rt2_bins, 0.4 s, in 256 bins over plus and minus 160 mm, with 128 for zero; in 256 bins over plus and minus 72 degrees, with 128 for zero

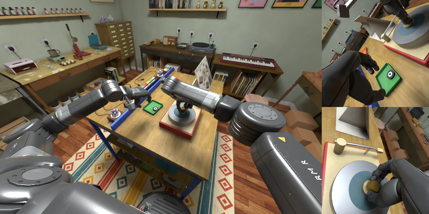R 543 71 132, 1 0 -100, 74 -67 0, 23, tips 15 28 124, 24 66 126, 7 67 125, -10 40 66, -22 39 59. L 477 291 163, 31 5 -95, -83 50 -25, 44, tips 15 -17 124, 23 -77 125, 6 -76 125, -10 -40 66, -21 -39 60. Base. Camera 58 33 578, 69 25 -68, 34 -94 0

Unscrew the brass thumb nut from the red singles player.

0 128 127 127 128 128 212 239 128 136 126 128 124 127 127 124 126 128 128 124 129 128 125 128 128 128 128 128 128 137 128 128 128 128 128 128 128 128 128 128 128 128 128 128 128 128 128 128
